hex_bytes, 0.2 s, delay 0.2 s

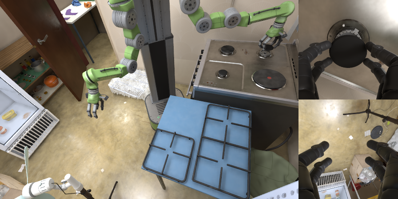R -470 771 577, -21 93 -30, -11 -33 -94, 69, tips 18 -43 147, 18 42 147, -18 42 147, -18 -42 147. L 751 757 1010, 0 100 0, -99 0 -15, 62, tips 18 39 146, 18 -39 147, -18 -40 146, -18 39 146. Base. Camera 1659, -12 76 63, 99 16 0

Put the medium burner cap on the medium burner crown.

80080080080080080072880080080080080080080080080080080080081380586A8008008009F6800800800800800800800800800800800800800800800
